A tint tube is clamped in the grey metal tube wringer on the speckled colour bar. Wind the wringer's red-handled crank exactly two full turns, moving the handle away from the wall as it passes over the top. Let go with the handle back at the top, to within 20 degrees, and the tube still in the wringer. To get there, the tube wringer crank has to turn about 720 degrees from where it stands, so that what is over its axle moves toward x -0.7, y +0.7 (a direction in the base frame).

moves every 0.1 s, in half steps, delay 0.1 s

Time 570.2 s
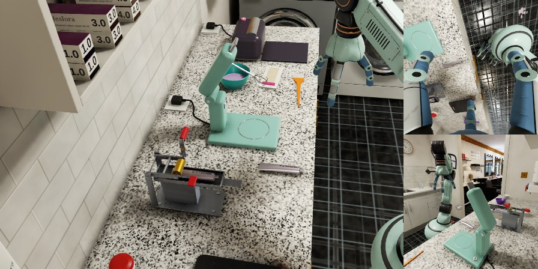C541 R579656476500600501553501415142t500418647i571541647m429541647e613635408

hold
Rt500508503i497498502m503498502
Rt500537510i482492507m517490507
Rt500569507i462482510m536479510
Rt500590489i451476507m546473507
Rt500577476i457478502m542475502
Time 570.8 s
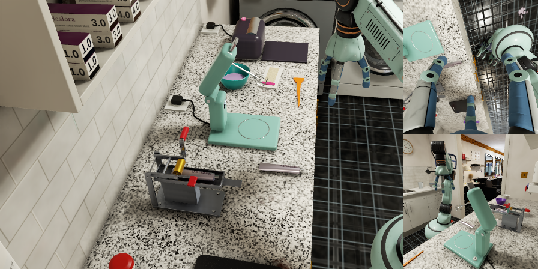C541 R579656476500600501553501415101t500454657i555534653m444532653e613635408

Rt500545479i473486499m526485499
Ri493497499m506496500
Rt500505496i499499499m502499499
Rt500497502i493494491m505497492
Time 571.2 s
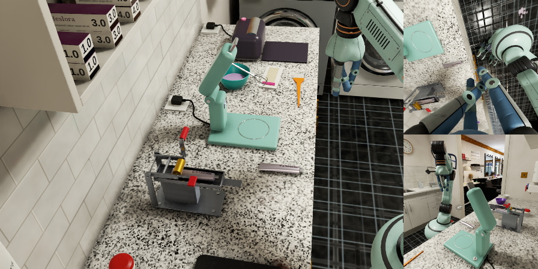C541 R579656476500600501553501415031t500529634i515514656m482510656e613635408

Rt500481511i496494475m508496474
Rt500472514i502497458m501500458
Rt500479509i506501465m495503464
Rt500481508i504504475m495505476
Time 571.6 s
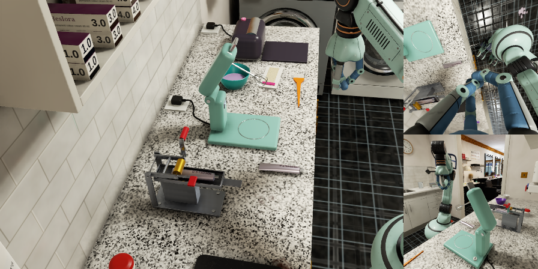C541 R579656476500600501553501415014t500520638i511505634m489504634e613635408

Rt500491503m498503489
Rt500495501i503502496m498502496
hold
R492502502499486502500
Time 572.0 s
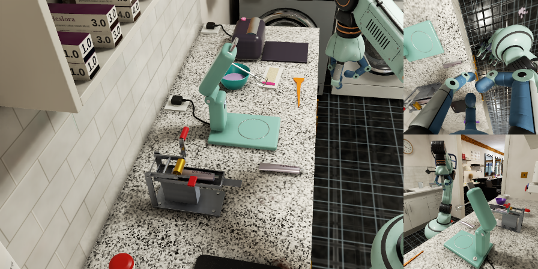C541 R579656476500600501553501415009t500501646i515509609m484509609e613635408

R481504505500464504500
R466506506500434507500
R452506507503408511500
R442508508504394514500
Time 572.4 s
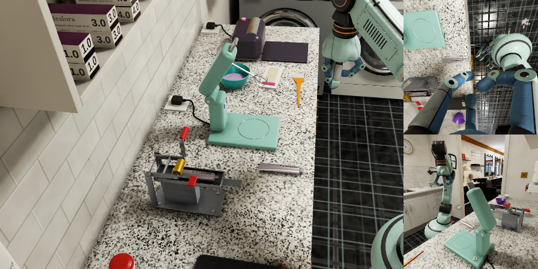C541 R575656477497600501574503432010t500500647i517510609m484509609e612635409

R440510507504390516500
R441510505507390516500
R441508502511390518500
R442506501512392519500
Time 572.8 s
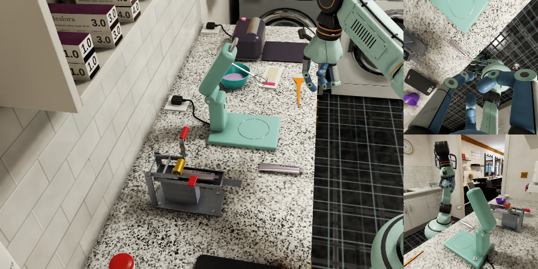C541 R562658478488599498599512507010t500500647i517510609m484509609e609636414

R441508498514392520500
R441508498516392521500
R442506496517394522500
R441506494519394523500
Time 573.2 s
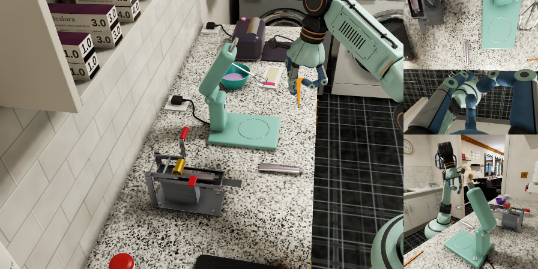C541 R549660478478597494561518577010t500500647i517510609m484509609e607637418

R440506493521396524500
R441506491523396525500
R442506489526396527500
R442506489528398528500
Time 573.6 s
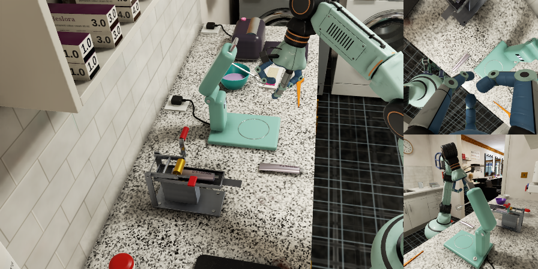C541 R536661477469594488486508599010t500500647i517510609m484509609e603639422

R443506487529400531500
R444506486530402532500
R446504482532404533500
R444504481534404534500
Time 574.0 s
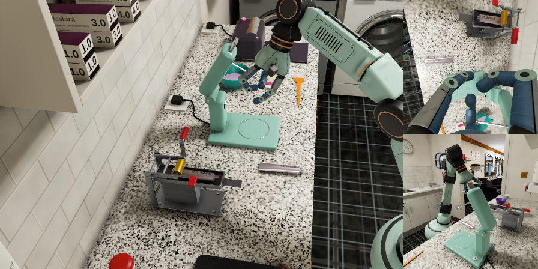C541 R523662474461590482424479561010t500500647i517510609m484509609e599641425

R444504481534406536500
R445504479536406537500
R446502478537408540500
R448502479539412541500
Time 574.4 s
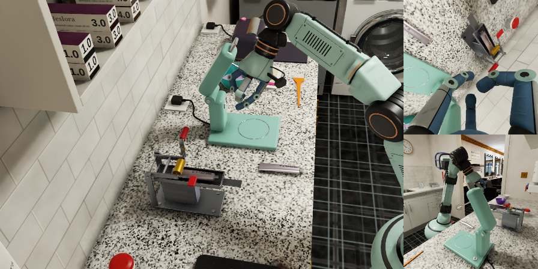C541 R511663469454585475414450490010t500500647i517510609m484509609e595643428

R449502477540414542500
R451502476539420541500
R458502478533430538500
R464500482528442535500
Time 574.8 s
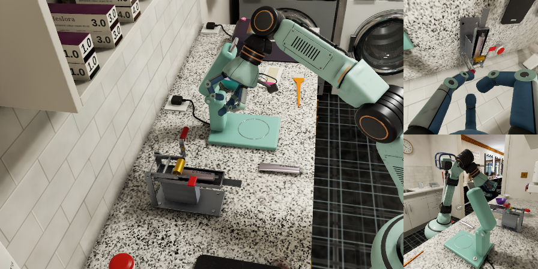C541 R499663464448579467457443429010t500500647i517510609m484509609e591646430

R472500484525454529500
R479502488519464523500
R484500491513474517500
R491500495508484510500
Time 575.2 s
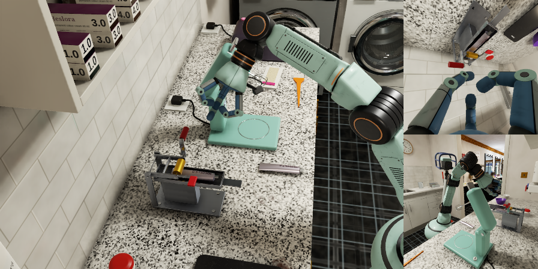C541 R493663460445575462499454411010t500500647i517510609m484509609e588648431

R497500498504494505500
R498500499
hold
hold
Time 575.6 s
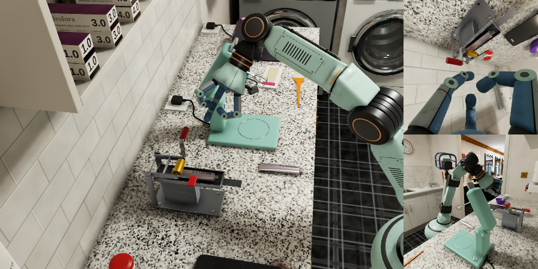C541 R492663460444573461507458410010t500500647i517510609m484509609e588648431

R487500502500500504500
R469502505503500511500
R449504507503500515500
R434506510503500518500
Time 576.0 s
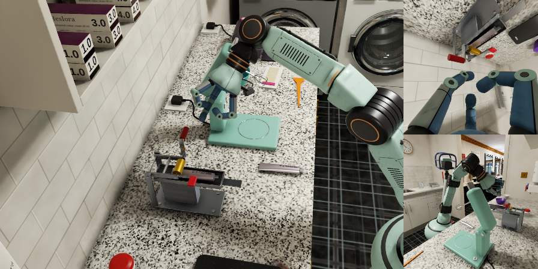C541 R487663460440571462509459409010t500500647i517510609m484509609e587649432

R430514513503500518500
R431524511503500518500
R446534510503502518500
R461544507503502518500
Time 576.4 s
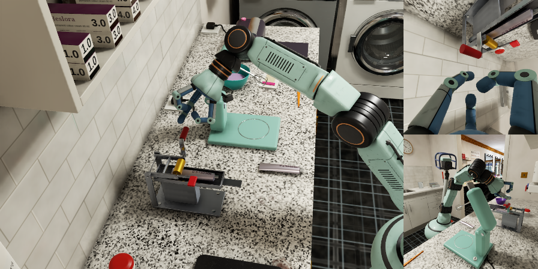C541 R472667463432564463515463408010t500500647i517510609m484509609e581654436

R479544504503500515500
R489540503503500511500
R500532500
R512524495
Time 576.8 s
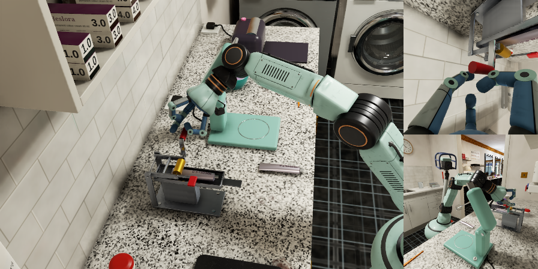C541 R467676464426557465518466408010t500500647i517510609m484509609e581653433

R525514494499502497500
R534502494500500493500
R544500491498500487500t500501500
R553508489497500482500
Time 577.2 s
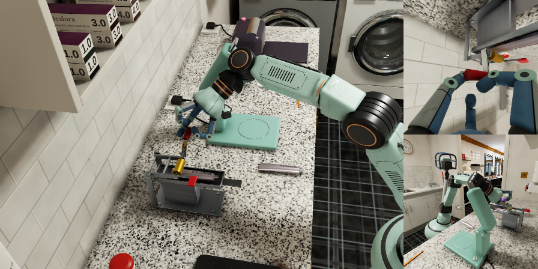C541 R473678463428559465517466408010t500499647i517510609m484509609e584650430

R554520487496500479500
R548532489495500476500t500501499
R537546492494500478500
R526554495496498479500
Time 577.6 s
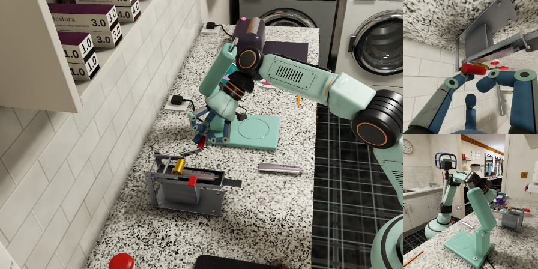C541 R484684460437568463511460409010t500500647i517510609m484509609e588647427

R511558497497498482500
R497562501497500485500
R484560504499500490500
R468554507
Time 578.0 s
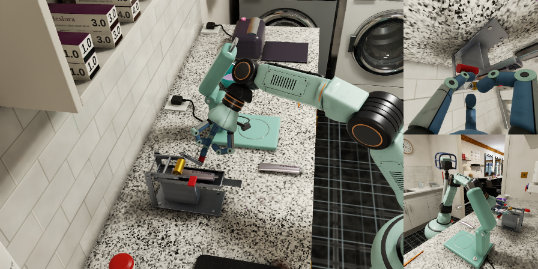C541 R486696460446574461506457410011t500502645i517510609m484509609e586648428

R456546509501500503500
R447536511500500507500t500497502
R445520512503500511500
R439506513504502516500t500497502
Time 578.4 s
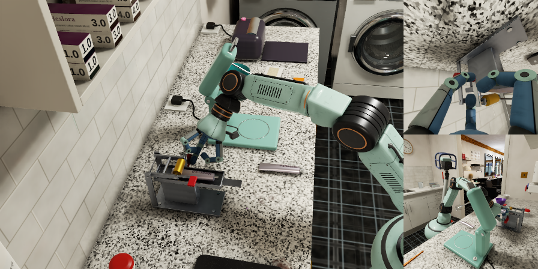C541 R476705462444573461508457410011t500502646i517510609m484509609e580654432

R442488512504502521500t500497502
R447474511504500521500
R456462509504500521500t500498501
R465452508505502524500
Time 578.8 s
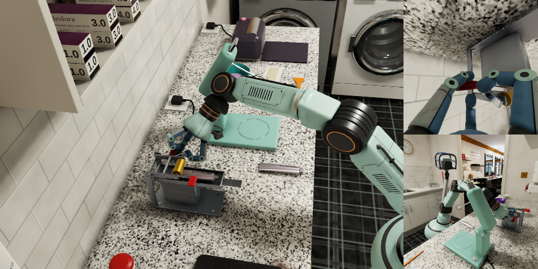C541 R464702465435566463513462409010t500499647i517510609m484509609e575659435

R479442504504500521500
R493438500504500516500
R507438500502500513500t500501499
R523442497502500508500t500502499
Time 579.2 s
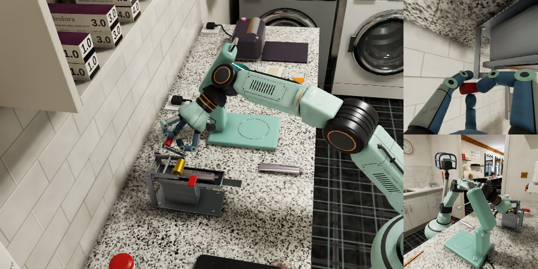C541 R460689465426558465518467407011t500497648i517510609m484509609e575658435

R536448493501500503500t500503498
R546458488499500497500t500503498
R554472487498500492500t500504498
R559484486496500486500
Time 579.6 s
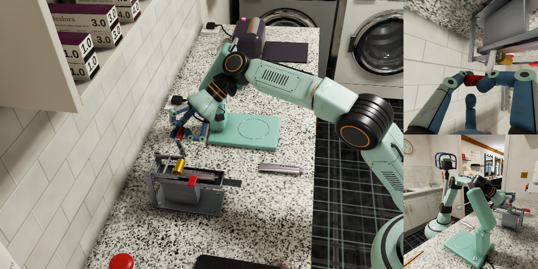C541 R469679464426557465518467407010t500499647i517510609m484509609e581652432

R559500486497500482500
R558514488496500479500
R550530490495500476500
R542544492495500476500
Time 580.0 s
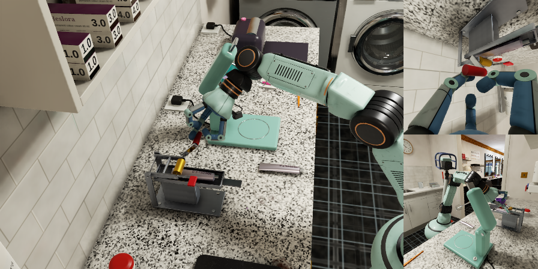C541 R481680461433565464513462408010t500501646i517510609m484509609e588647427

R529552494496498479500
R516558496497498482500
R500562500497500485500t500499501
R487562502498500487500
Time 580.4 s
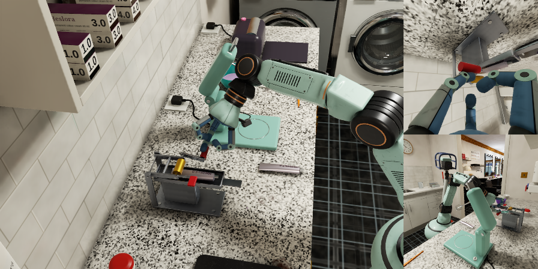C541 R487692459443573461508458410011t500502645i517510609m484509609e588647427

R474556505
R460550509t500497502
R450538510501500505500
R445526512503500511500t500496502
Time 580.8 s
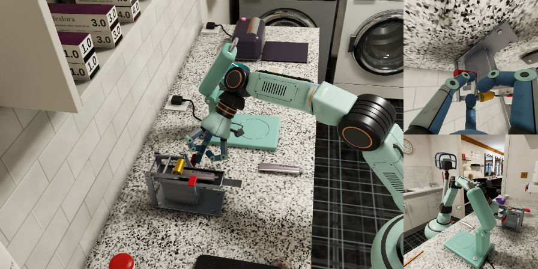C541 R480703461446575461506457410011t500502646i517510609m484509609e582652430

R442508512503500515500t500496502
R439494513503502518500
R444478513504502521500
R452466511505500524500
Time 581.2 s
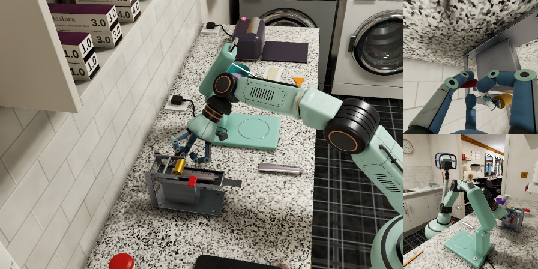C541 R467704464438569462511460409010t500499648i517510609m484509609e576658435

R463454508505500524500t500499500
R474446505504500521500
R490440501503500518500
R503438499503502515500t500501499
